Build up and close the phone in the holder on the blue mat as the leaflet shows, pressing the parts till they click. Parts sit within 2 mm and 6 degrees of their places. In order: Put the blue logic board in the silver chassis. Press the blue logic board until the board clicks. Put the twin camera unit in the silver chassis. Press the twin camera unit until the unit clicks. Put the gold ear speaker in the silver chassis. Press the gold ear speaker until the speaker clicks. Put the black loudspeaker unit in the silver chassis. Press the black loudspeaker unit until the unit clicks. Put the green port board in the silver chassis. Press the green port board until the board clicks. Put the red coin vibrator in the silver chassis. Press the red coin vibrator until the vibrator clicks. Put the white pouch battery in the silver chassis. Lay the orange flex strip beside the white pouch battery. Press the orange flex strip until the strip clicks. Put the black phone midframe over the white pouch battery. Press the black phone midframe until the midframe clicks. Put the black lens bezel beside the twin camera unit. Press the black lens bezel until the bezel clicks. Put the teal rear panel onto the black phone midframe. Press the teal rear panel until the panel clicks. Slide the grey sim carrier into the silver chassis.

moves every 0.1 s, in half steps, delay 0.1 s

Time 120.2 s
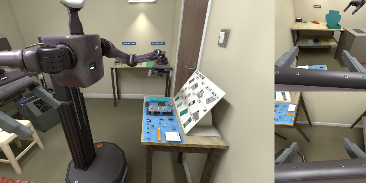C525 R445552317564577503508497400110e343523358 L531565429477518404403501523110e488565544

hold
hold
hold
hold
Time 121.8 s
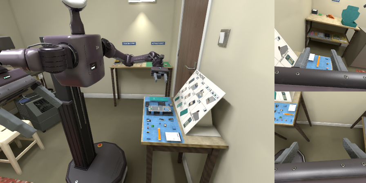C525 R446552318564577503509497400110e343523358 L536575438500528404400491497050e479566552

L516538532512470510500
L514538532512470510500
L516538532514470510500
L516538532514470510500
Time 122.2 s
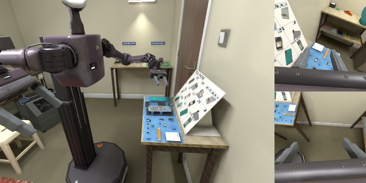C525 R446552318564577503509497400110e344523358 L540583445520538410405485473050e472564558

L516538532514468510500
L516538532512468510500
L514538532512470510500
L514538532514470510500
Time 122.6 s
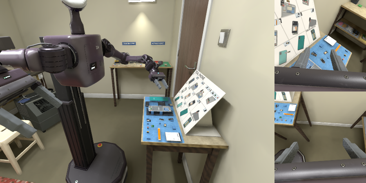C525 R446552318564577503509497400110e344523358 L544592451537549421416482449050e468563562

L516538532514470510500
L516538532514470512500
L516538530514470512500
L516538530514470510500
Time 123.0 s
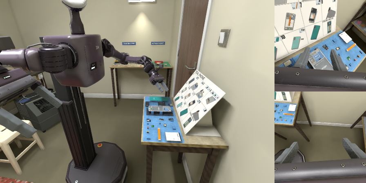C525 R446552318564577503509497400110e344523358 L548601458549560437431482430050e468563562

L516540532514470510500
L516538532512468510500
L516538532512468510500
L516540532514470510500
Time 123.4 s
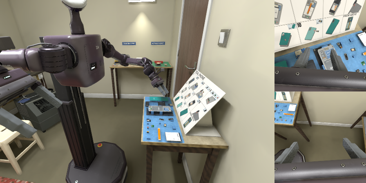C525 R446552318564577503509497400110e344523358 L552609465557570456451485414050e470566559

L516540532514470510500
L516538530514470512500
L516538530514470512500
L517536527512472510500
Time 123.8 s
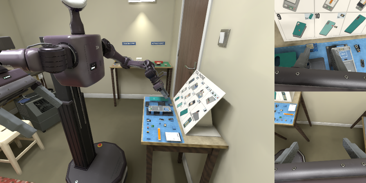C525 R446552318564577503509497400110e344523358 L556618471558578477473492404050e473571553

L512532522512476508500
L509526517509480506500
L509518513507486503500e507518472
L505514507505490503500
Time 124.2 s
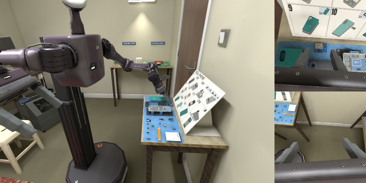C525 R446552318564577503509497400110e344523358 L559625475556583493491498400050e477576545

L503506504502494502500
hold
hold
hold
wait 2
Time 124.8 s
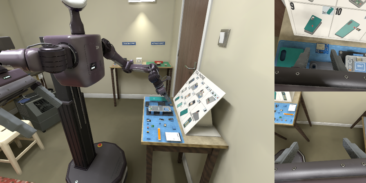C525 R446552318564577503509497400110e343523358 L560627476555583497494500400050e478578543

L498498502
L497498505
hold
L498500502
hold
L500500500
L506510497
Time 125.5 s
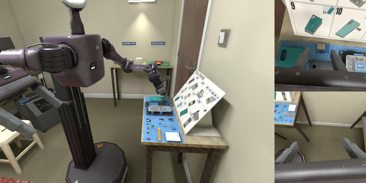C525 R446552318564577503509497400110e344523358 L560627476555583497494500400050e478578543

L511520494
L517526493
L519528492500502500500
L515526495
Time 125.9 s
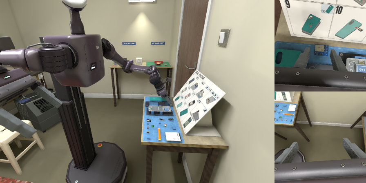C525 R446552318564577503509497400110e344523358 L562631475555583497494500400050e479578542

L512522500
L508514500
L504510501
L502504502
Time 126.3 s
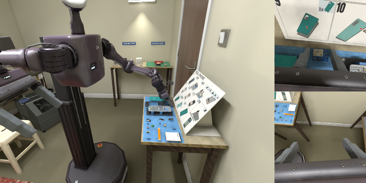C525 R446552318564577503509497400110e343523358 L566636474555583497493500400050e480578540

hold
hold
L500500502500500500497
hold
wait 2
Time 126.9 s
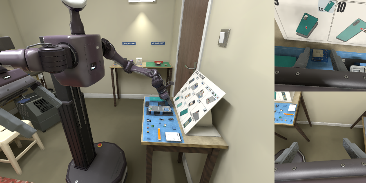C525 R446552318564577503509497400110e344523358 L566636474555583496493500400050e480578540

hold
L500500502500500500497
hold
L498500502500498498497
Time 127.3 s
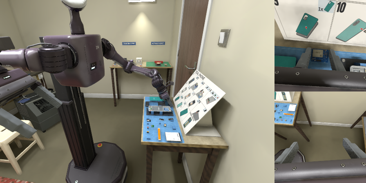C525 R446552318564577503509497400110e344523358 L566636474555583496493500400044e480578540

hold
L498500500500500500497
hold
hold
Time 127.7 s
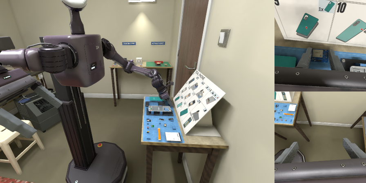C525 R446552318564577503509497400110e344523358 L566636474555583496494500400041e480578540

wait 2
L498490500
L495478495
L491464483
L482458469
L473456452
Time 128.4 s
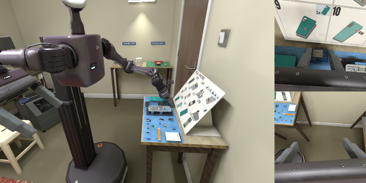C525 R446552318564577503509497400110e344523358 L565632472555583496493500400041e480579539

L466460437
L463470432
L463480434
L467490443
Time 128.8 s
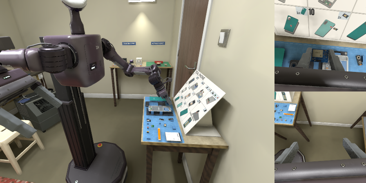C525 R446552318564577503509497400110e343523358 L558624459555583496493500400041e482583529

L473500454
L482512471
L489516486
L495510495
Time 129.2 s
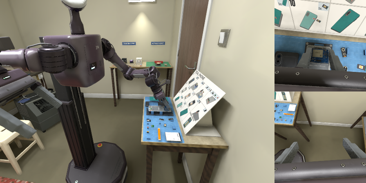C525 R446552318564577503509497400110e343523358 L552624448555583497494500400041e483587520

L498502500498502500500
hold
L498498502
L498500502
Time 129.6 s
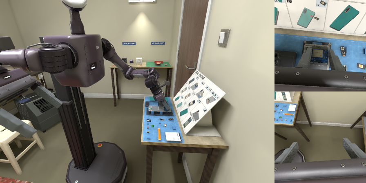C525 R446552318564577503509497400110e343523358 L552626447555583496493500400041e483586521

L498506502500500502500
L498512502
L498512502
L498510502500500500507
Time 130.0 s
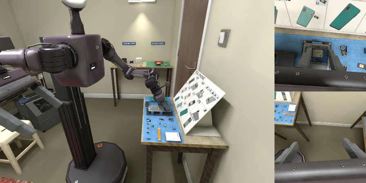C525 R446552318564577503509497400110e343523358 L552627447554584496493500400041e483586521

hold
L498500502
hold
hold
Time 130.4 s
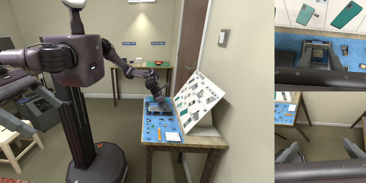C525 R446552318564577503509497400110e343523358 L552628447554584496493500400045e483585522

hold
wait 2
L498492502
L498486502498500500460
L498488500498500500460
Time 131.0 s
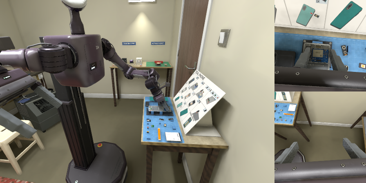C525 R446552318564577503509497400110e343523358 L552627447554584496493500400048e483585522

L498496502500500500460
hold
L500498502500500500460
hold
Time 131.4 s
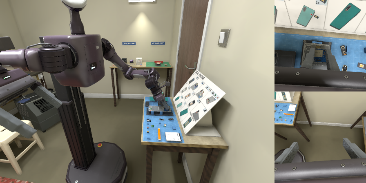C525 R446552318564577503509497400110e343523358 L552627447554584495492499400020e483586521

hold
L498500502
hold
L496510503
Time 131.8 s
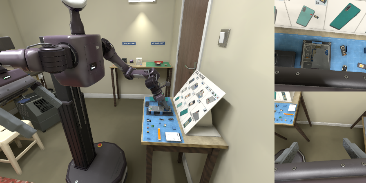C525 R446552318564577503509497400110e343523358 L552627447554584495492499400000e483586521

L494520503
L494520503
L493524503
L493530503
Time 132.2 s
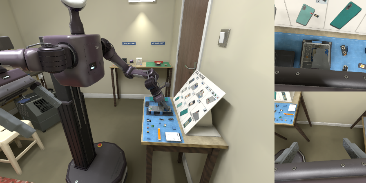C525 R445552318564577503509497400110e343523358 L552628447555583495493499400000e484585523

L491534504
hold
hold
hold
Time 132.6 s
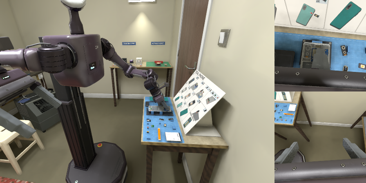C525 R445552318564577503509497400110e344523358 L552628447557582495493499400000e484584525

L496510503
L502490502e492518471
L504480501501506504500e494514479
L500476500500510500540
L495482497498518498500
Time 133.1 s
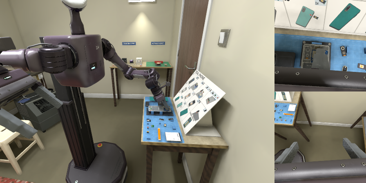C525 R446552318564577503509497400110e344523358 L553627447554584495491499400000e483586522

L497486494497526496500
L501490494497530496500
L502492489497532496500
L502494487495534497500
